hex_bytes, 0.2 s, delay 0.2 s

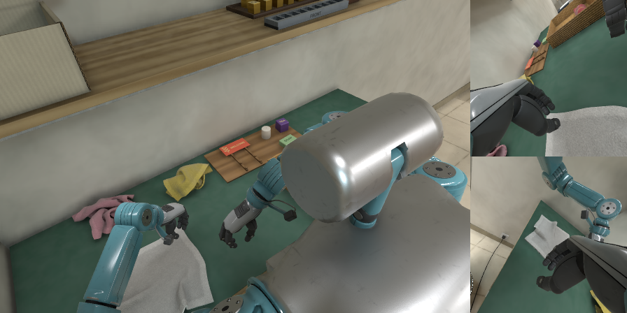R -24 691 434, 1 100 0, -95 1 -32, 23, tips 15 28 124, 21 66 125, 5 67 125. L -213 737 503, 0 100 0, -40 0 -92, 19, tips 15 -30 124, 21 -64 125, 4 -64 125. Base. Camera 794, -4 66 75, 100 6 0

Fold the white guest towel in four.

8DF9AC8867FF7FC79CD0780081A7F58027D480080A7CA8007BA7C88147F481181AD818017E780C800813801800817800800800800
